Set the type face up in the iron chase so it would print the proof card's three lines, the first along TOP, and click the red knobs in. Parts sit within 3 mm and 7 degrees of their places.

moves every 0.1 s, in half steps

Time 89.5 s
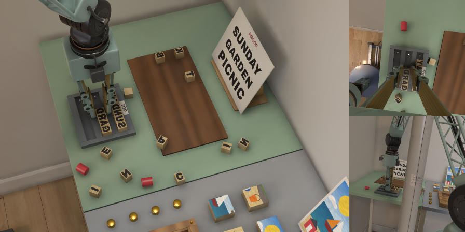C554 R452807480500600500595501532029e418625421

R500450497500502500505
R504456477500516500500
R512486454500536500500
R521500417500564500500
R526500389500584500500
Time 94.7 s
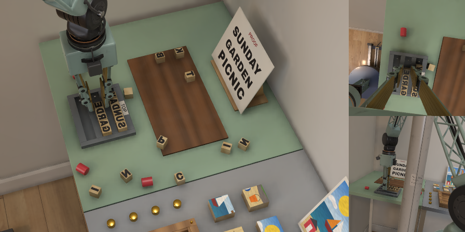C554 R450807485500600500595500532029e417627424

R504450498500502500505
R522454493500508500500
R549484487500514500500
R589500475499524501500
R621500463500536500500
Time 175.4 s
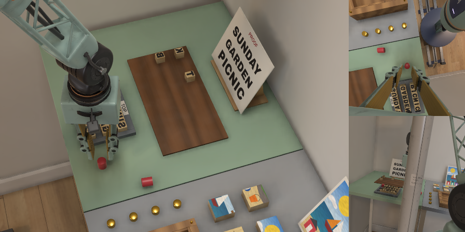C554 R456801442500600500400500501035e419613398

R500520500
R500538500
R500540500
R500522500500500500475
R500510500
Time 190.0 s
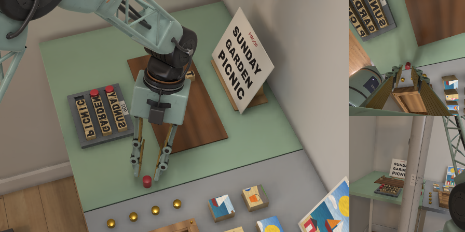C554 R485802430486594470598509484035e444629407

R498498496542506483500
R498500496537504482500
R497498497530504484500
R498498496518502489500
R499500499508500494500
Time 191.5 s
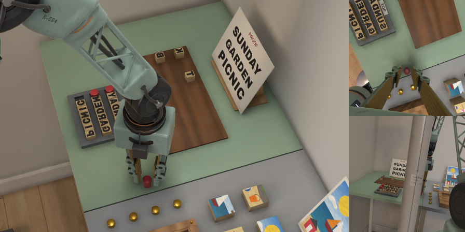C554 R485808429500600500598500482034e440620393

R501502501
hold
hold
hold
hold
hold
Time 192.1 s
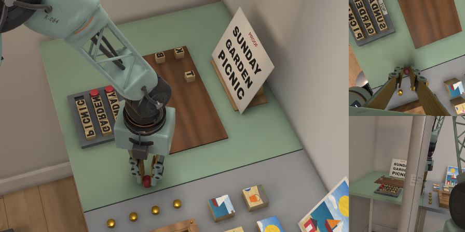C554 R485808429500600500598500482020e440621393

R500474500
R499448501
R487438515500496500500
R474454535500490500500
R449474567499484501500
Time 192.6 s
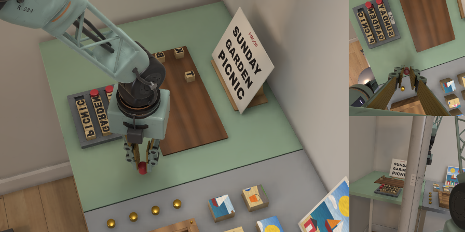C554 R481797434501600500599499486020e431615390

R432490592499478501500
R421500606499474501500
R417500608503472503500
R414502608504474504500
R415502610504474504500
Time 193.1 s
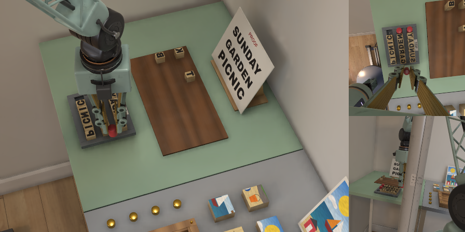C554 R460796461502600498600499509020e419616404

R416502612504474504500
R417502611504476504500
R421504604504478504500
R427510593504480504500
R446514570504486504500
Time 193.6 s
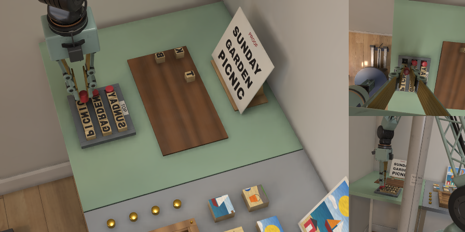C554 R439797488502600498596499529020e408621420

R466516544504492504500
R485512519504496504500
R496504504
hold
hold
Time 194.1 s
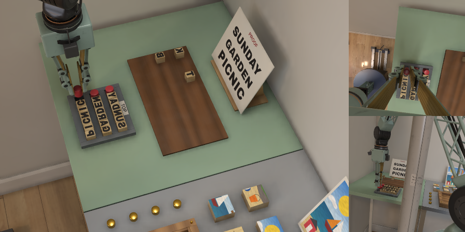C554 R436799492500600500595500532020e407623423

R500514500
R500524500
R501528499
R503522497
R501520499
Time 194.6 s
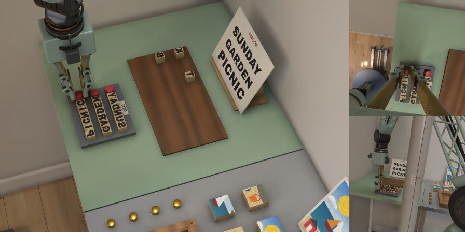C554 R437805491500600500595500532020e408625426

R500516500
R500514500
R500514500
R500516500
R500520500
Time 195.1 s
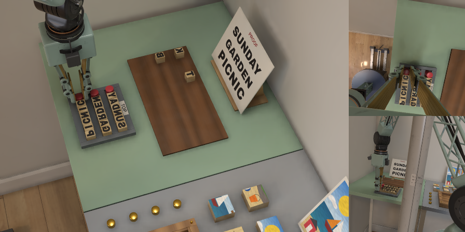C554 R437807491500600499595500532020e409627428

R500522500
R500524500
R500526500
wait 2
R500510500
R500498500
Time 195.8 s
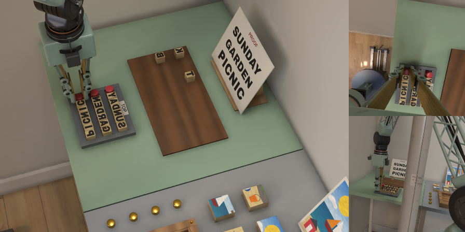C554 R437807491500600499595500531020e409627428

R500496500
hold
hold
R500500500
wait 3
R500500500500500500510
R500500500500500500508
hold
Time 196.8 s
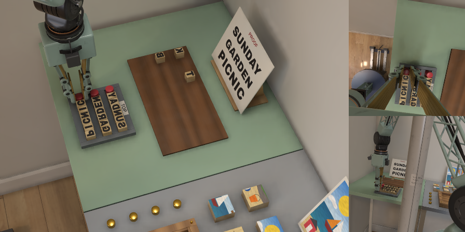C554 R437807491500600500595500531021e409627428

hold
hold
hold
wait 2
R500470500
R504438504500500500540
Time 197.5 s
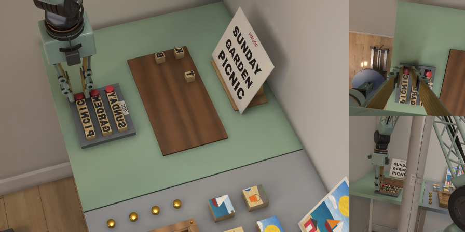C554 R437803491500600500595500532029e408626427

R524414518500500500540
R546414536500500500540
R565410550499500501540
R573406557500500500540
R570422554500500500540
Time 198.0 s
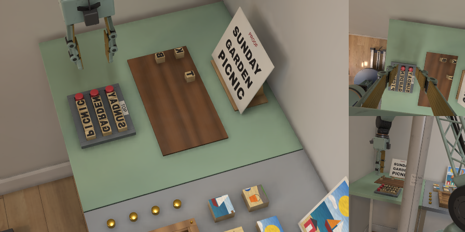C554 R451779502500600500595500532073e409621419

R553438542500500500540
R534468525501500499530
R513490509
hold
hold
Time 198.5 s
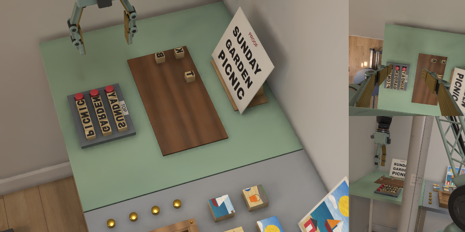C554 R456773507500600500595500532110e412622420

hold
hold
hold
hold
hold
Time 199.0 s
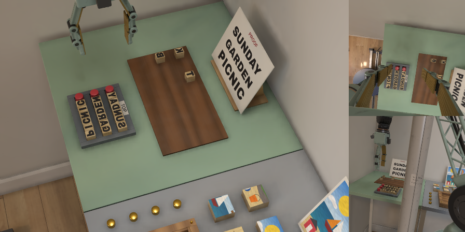C554 R456773507500600501595500532110e412622419

hold
hold
hold
hold
hold
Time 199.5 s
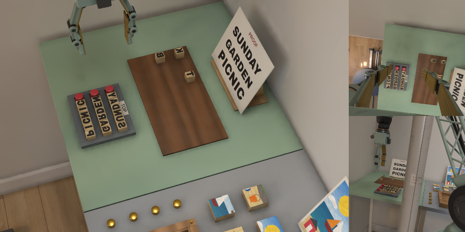C554 R456773507500600501595500532110e412622419

done
